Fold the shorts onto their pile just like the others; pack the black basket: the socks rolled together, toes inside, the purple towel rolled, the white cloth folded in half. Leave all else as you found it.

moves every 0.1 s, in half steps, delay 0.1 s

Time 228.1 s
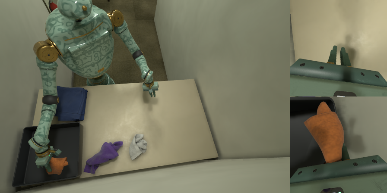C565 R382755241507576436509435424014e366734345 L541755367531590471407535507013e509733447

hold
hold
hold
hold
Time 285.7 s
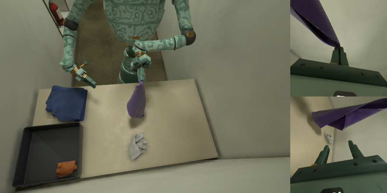C565 R438718365580526447522403486060e393683464 L510660343502506400569428497003e579650416

L504504502519502526500
L504504502520502525500
L503504503520502525500e513498503
L504504502520502525500
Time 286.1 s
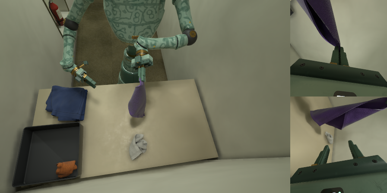C565 R438718365580526447522403486060e393683464 L511661343498521402582444486003e582650417

L504502502519502523500
L503504503519502523500
L503502503519502526500
L503502503519502526500
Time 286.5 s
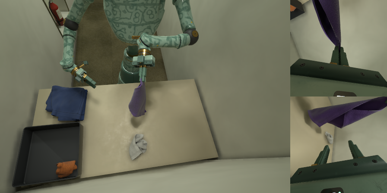C565 R438718365580526447522403486060e393683464 L512662343493533406589459479003e584651418

L504504505519502523500
L501502504519502523500
L498500504519502523500e487550521
L500500503520500525500e458592540
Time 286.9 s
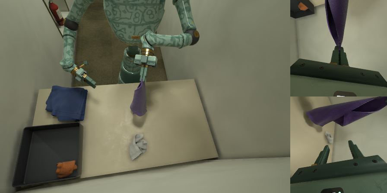C565 R438718365580526447522403486060e393683464 L512663344485544411594479474003e586653419

L504502502519500526500e437600547
L505502503518500524500e429584546
L505504503518500522500e425562538
L504502502519500523500e425544531
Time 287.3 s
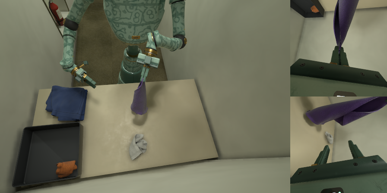C565 R438718365580526447522404486060e393683464 L512663345475553419596501471003e574672428

L503502503516500523500e434530524
L503500503510500515500
Le484504503
hold
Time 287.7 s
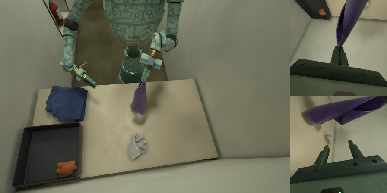C565 R438718365580526447522403486060e393683464 L513664345467557425594517472003e562679433

hold
hold
hold
hold
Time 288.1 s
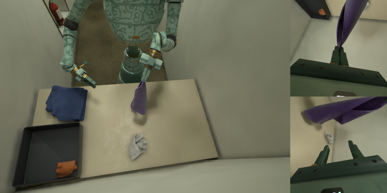C565 R438718365580526447522403486060e393683464 L513664345467557425594517472003e561679433

hold
hold
hold
hold
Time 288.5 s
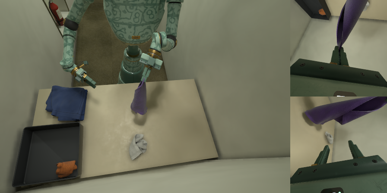C565 R438718365580526447522403486060e393683464 L513664345467557425594517472003e561679433

hold
hold
hold
hold
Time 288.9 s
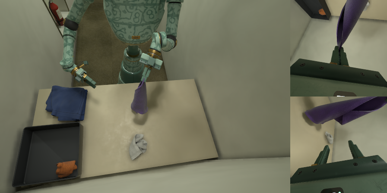C565 R438718365580526447522403486060e393683464 L513664345467557425594517472003e561679433

hold
hold
hold
hold
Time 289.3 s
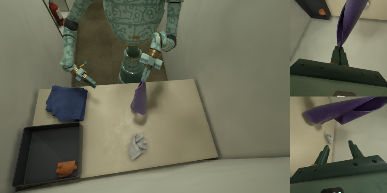C565 R438718365580526447522403486060e393683464 L513664345467557425594517472003e561679433

hold
hold
hold
hold
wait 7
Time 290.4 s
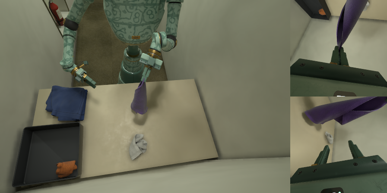C565 R438718365580526447522403486060e393683464 L513664345467557425594517472003e561679433

hold
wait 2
L495492507491504495500e490508510
L490486513483508488500e479518522
L488484517479510487500e473522527
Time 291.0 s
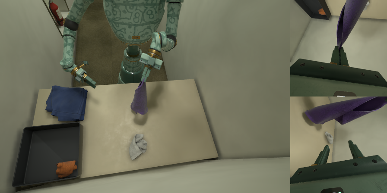C565 R438718365580526447522404486060e393683464 L512664346467556424594515470003e560679434

L490484516479510487500e476522528
L490484516477510488500
L490484516477510488500
L491484515479510487500
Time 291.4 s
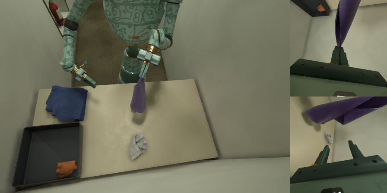C565 R438718365580526447522403486060e393683464 L509660349466545417592498461003e556684440

L490484516479510487500
L488484517479510487500
L488486517479512487500
L490484516479512487500
